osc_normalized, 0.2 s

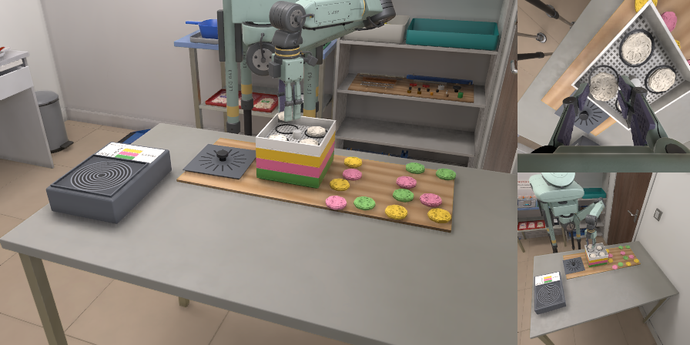R 502 106 164, 0 0 -100, 83 55 0, 49. Base. Camera 1719 247 656, -86 -16 -49, -17 99 -2

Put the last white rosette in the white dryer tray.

[0.005, -0.004, -0.038, 0.000, 0.000, 0.000, 0.22, 0.000, 0.000, 0.000]
